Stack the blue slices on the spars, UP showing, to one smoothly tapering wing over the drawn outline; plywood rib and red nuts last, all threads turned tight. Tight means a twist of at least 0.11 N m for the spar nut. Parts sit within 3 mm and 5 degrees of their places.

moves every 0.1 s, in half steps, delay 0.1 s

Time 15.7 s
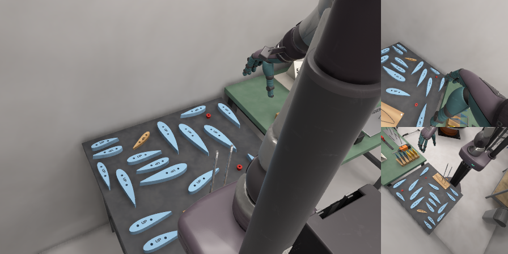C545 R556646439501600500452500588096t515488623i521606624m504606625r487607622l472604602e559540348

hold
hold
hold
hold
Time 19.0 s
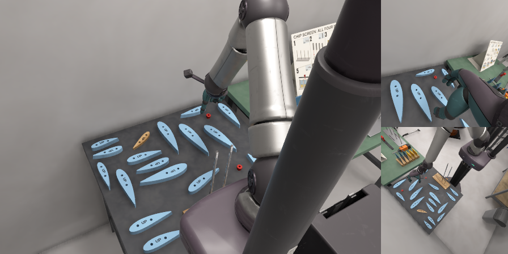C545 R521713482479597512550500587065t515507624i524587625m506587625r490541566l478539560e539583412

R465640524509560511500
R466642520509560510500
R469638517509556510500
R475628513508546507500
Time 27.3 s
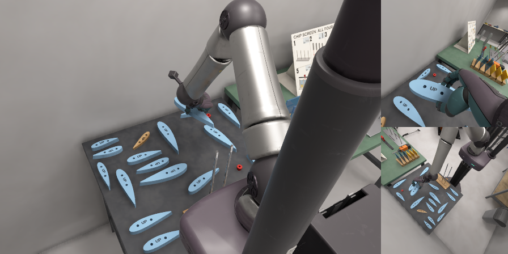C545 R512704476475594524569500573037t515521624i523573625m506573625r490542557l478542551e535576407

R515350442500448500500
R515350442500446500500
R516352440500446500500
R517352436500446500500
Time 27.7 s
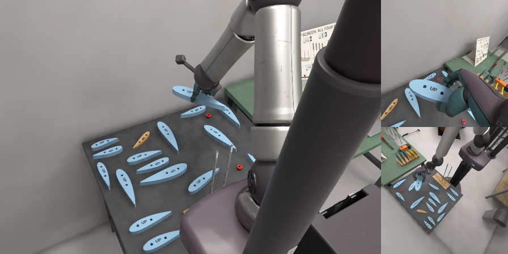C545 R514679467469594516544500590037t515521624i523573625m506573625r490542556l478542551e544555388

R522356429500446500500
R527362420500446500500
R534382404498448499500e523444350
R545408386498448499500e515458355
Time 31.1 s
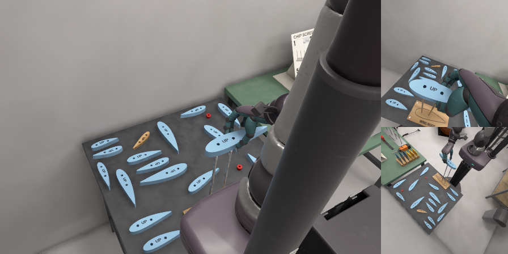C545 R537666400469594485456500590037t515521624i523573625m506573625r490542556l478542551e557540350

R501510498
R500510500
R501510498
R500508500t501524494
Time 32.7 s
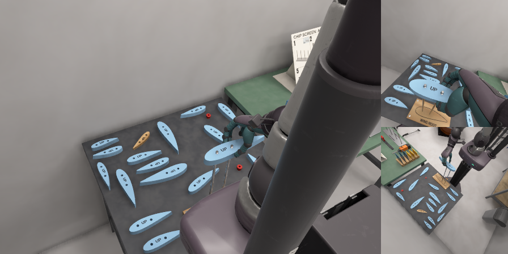C545 R537675400469594485457500590037t514521624i524573625m507573626r490542556l478542551e564543360

R511500498m499489497
R508504496
R501506498
R498506499
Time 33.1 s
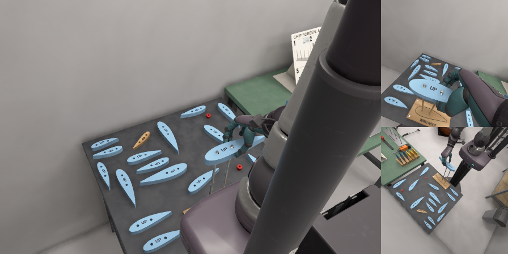C545 R538675400469594485456500590037t515521624i524573625m506573626r490542556l478542551e565544361

hold
R500502500
hold
R500500500
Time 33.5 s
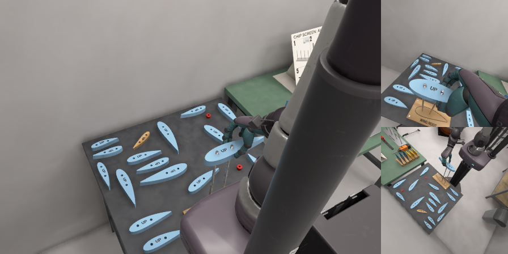C545 R538676400469594485456500590037t515521624i524573625m506573626r490542556l478542551e565544362

hold
R500516500
R500544500
R500580500
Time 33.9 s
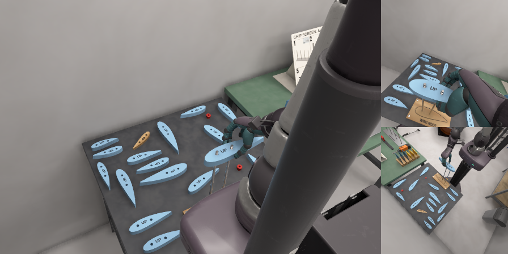C545 R537678400469594485456500590037t515521624i524573625m506573626r490542556l478542551e568546365

R502606501
R502622501
R502630501
R500632500
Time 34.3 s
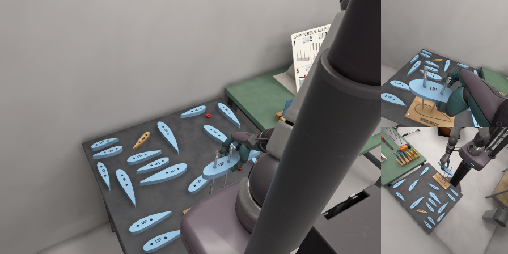C545 R537697400468594485456500590037t515521624i524573625m506573626r490542556l478542551e581563387

R500632500
R501632498
R501632498
R501632498
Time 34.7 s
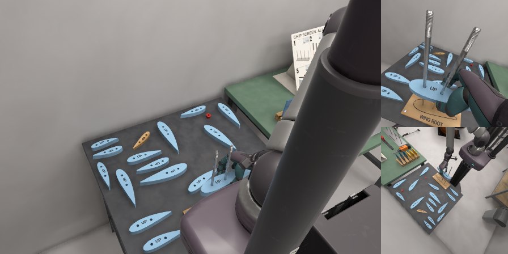C545 R538720400468594485456500590037t515521624i524573625m506573626r490542556l478542551e584589405

R500630500
R500630500
R501630498
R501616498
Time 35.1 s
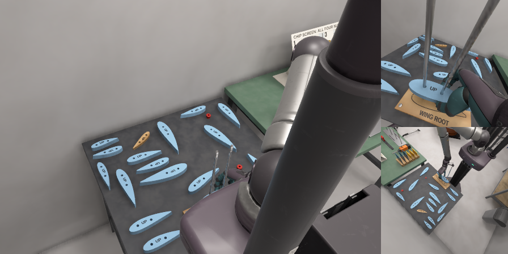C545 R538742400468594485456500590037t515521624i524573625m506572626r490542556l478542551e577614417

R501590498
R501560498
R501536498
R500520500
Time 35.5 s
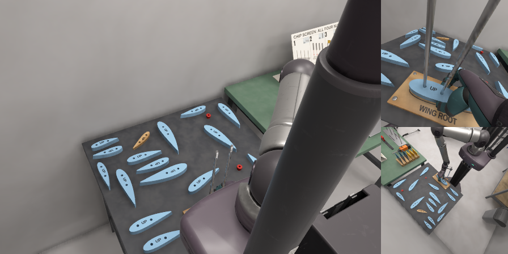C545 R538755400468594485456500590037t515521624i524573625m506573626r490542556l478542551e576627418

hold
hold
hold
R501500498t501512498i499494499m500494498e485500506
Rt499500500i500499500m500499500e474504508
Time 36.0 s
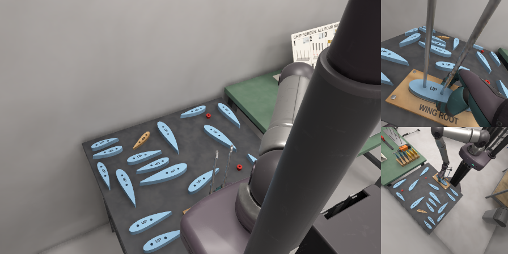C545 R538756400469594485456500590037t515521624i524573625m506573626r490542556l478542551e575628418

R501498498t500498500i500502500m500502500
Rt500496500i500504500m500504500
R501498498t500491500i500510500m500510500r500499502l500499501
Rt500490500i500509500m500510500r500497503l501498505
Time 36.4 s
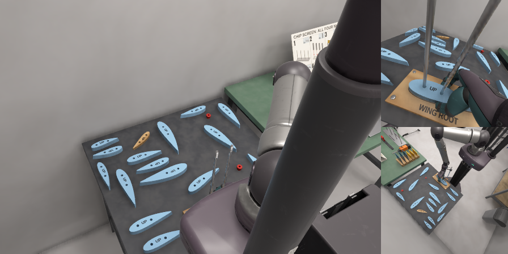C545 R538756400469594485456500590044t515517625i524576626m506576626r490542556l478542551e572628419

Rt500494500i500505500m500506500r500498506l500499504
Rt500499500r500499504l501498504
R513492506r500500503l500499504e481490506
R535476520m500499500r500500502l501499504e465474511
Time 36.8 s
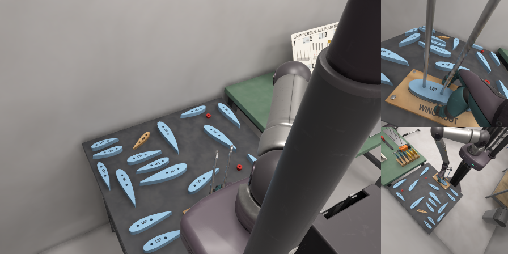C545 R538755400469594485456500590059t515510625i524583626m506584626r490540562l479539556e572628419

R556460546r500500502l500501503e461450510
R564450579r500500502l500500502e471432505
R547452604r500500502l500500501
R511464624r500500502
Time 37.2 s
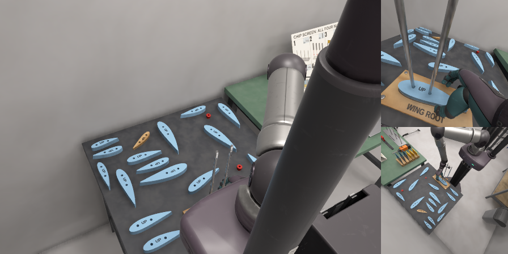C545 R546749409469594485456500590057t515511625i524583626m506583626r490540564l478539559e566618420

R464482625
R425494616501502498500
R393502597501504498500
R375508578
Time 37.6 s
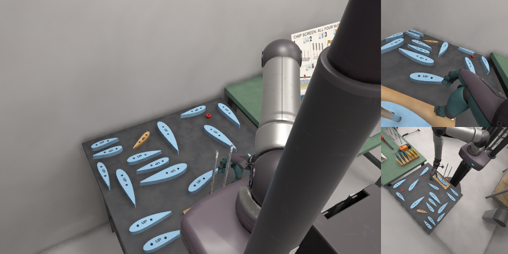C545 R540746430469594485457500590057t515511625i524583626m506583626r490540566l478539560e557613421

R364514560
R356518545
R363522532
R377524522
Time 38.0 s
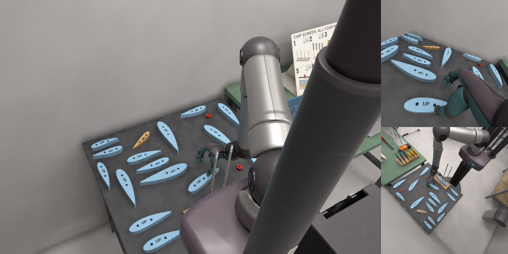C545 R518749440469594485458500591057t515511625i524583626m506583626r490540566l478539560e542615422

R401526517e444530498
R428524512e461526497
R455518508e475520498
hold
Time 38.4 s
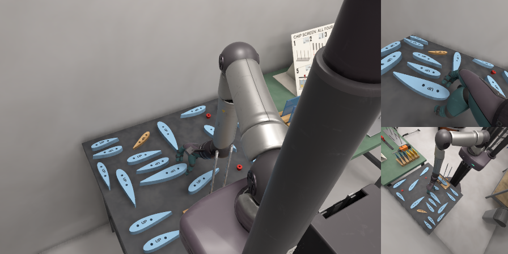C545 R501754443469594485458500591057t515511625i524583626m506583626r490540566l478539560e534619422

R491502501
hold
hold
hold
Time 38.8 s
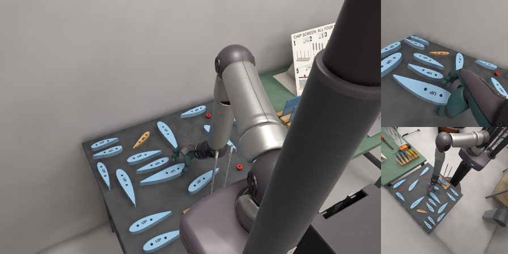C545 R499754444469594486458500591057t515511625i524583626m506583626r490540566l478539560e533619422

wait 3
R501518503t500502500i500499500m500498500
R501536504t500510499i499495500m500494499r500501499l501500499
R501538504t500504499i500498499m500497499r500501500l501500500
R499524502t500512498i500493499m500493498r500500498l500501498
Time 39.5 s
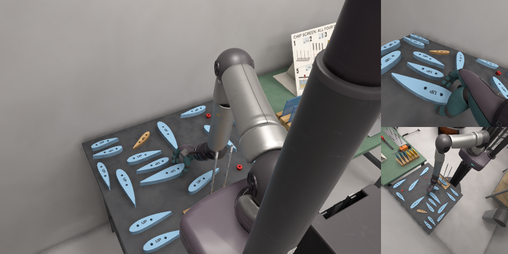C545 R499759445469594485458500591047t515517624i523580626m506579625r490541565l479539559e533624422

R500510500t500497500i501500500m500502500r500500501l500500501
Rm500502501
Ri500503500
hold
